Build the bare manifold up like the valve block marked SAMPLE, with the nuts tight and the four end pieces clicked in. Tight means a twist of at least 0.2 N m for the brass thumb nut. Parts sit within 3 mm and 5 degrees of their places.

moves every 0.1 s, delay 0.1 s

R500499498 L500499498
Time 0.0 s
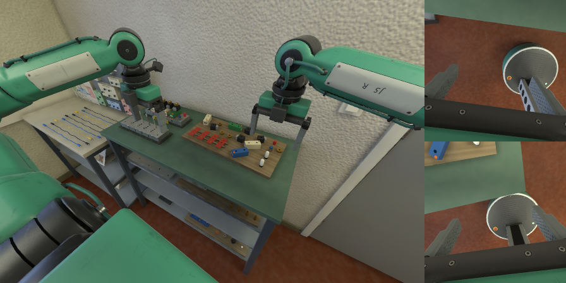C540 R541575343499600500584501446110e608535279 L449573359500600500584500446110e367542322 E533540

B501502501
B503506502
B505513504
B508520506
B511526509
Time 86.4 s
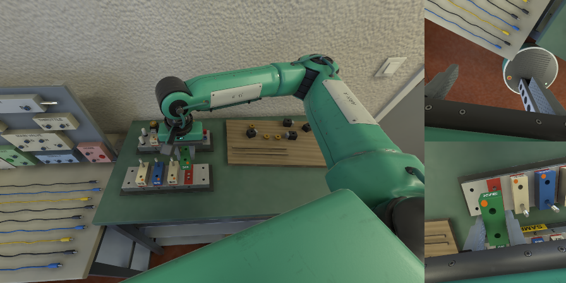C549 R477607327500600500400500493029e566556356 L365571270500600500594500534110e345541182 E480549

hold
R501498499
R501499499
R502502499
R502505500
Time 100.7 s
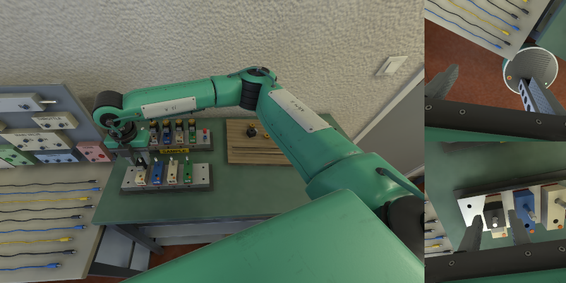C549 R438615330499600500600501506039e529561353 L366570270500600500594500534110e346539182 E480549

R523465510501503500500
R535476516500508500500
R547491522500514500500
R555501525500519500500
R559506526500522499500e558501503
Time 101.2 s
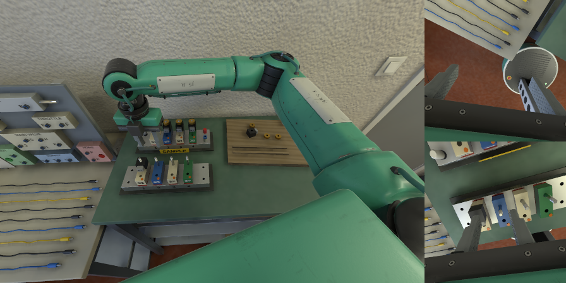C549 R449600336499600500600501498044e544553356 L366570270500600500594500534110e346539182 E480549

R558506527500523499500
R557506527500523500500
R558506526500523500500
R558507526500523499500
R558507527500523499500
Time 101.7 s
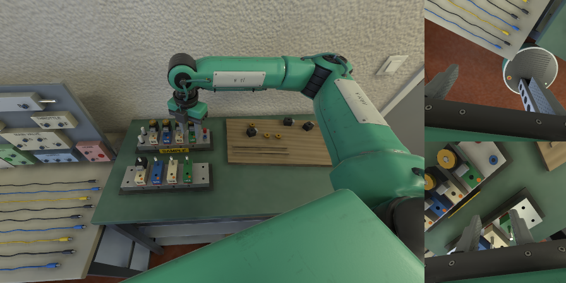C549 R479603350499600501590501457044e576555355 L365569270500600500594500534110e345539182 E480549

R558506527500522500500e553502482
R558506526500522500500e550500479
R558507526500523499500
R558508527500522499500
R557507527500521500500
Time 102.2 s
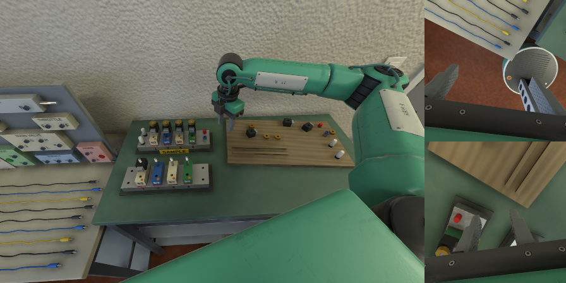C549 R513609367500600500561500421044e604558345 L365570270500600500594500534110e345541182 E480549

R555510526500518500500
R546519521500511499500
R534527515500505499500
R520529509
R509524504e502504498
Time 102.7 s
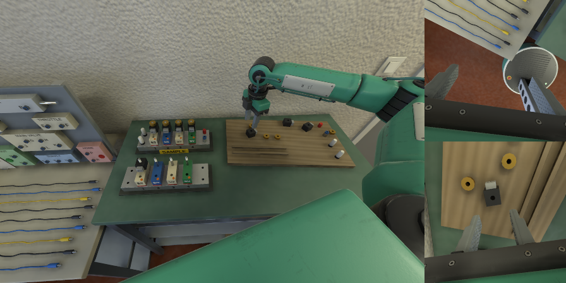C549 R539618379500600499538499407044e620561333 L365570270500600500594500534110e345540182 E480549

R502514500
hold
hold
hold
hold
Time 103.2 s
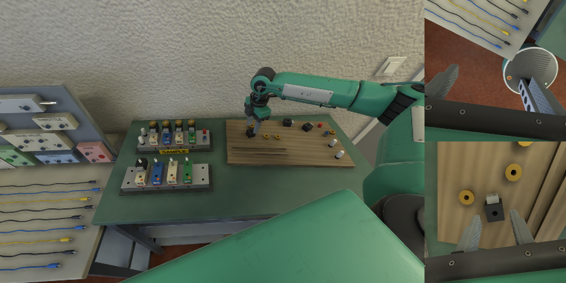C549 R542625380501600500538500407044e621562332 L365570270500600500594500534110e345541182 E480549

hold
hold
R500499499
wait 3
R500508499500501501500
R500517499
R500520500500501500500
R500517500
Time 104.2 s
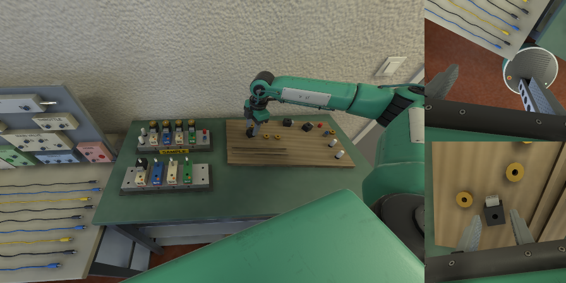C549 R541629381500600500537500407044e621564333 L365570270500600500594500534110e345541182 E480549

R500509499
hold
hold
R501499499501500500460
R501500499501500500460
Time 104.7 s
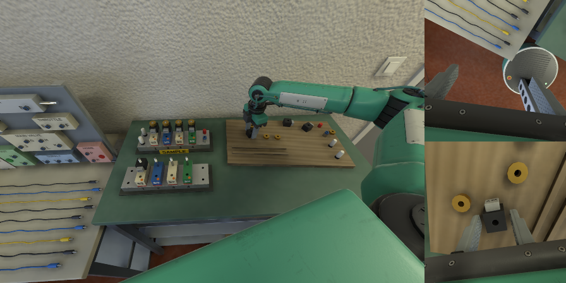C549 R541633381500600500536500407044e620565333 L365570270500600500594500534110e345541182 E480549

R501500499500500501466
hold
hold
hold
R500490499
R499477499
